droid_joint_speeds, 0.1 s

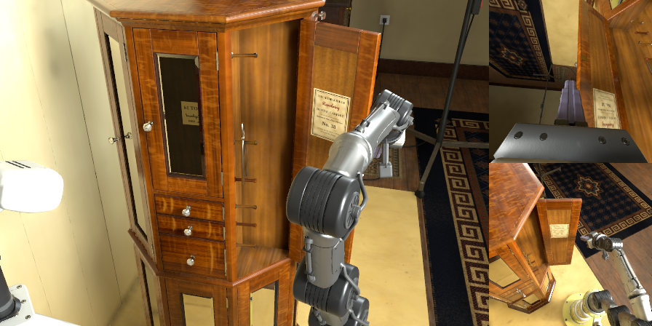R joints 62 -30 8 117 18 45 -27, 193 -246 1191, 50 -46 -73, 68 73 0, 0. Camera -443 463 1725, 73 -44 -52, -52 -85 -1

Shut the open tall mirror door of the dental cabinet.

[0.00, 0.08, 0.02, -0.05, 0.02, -0.05, -0.03, 1.00]
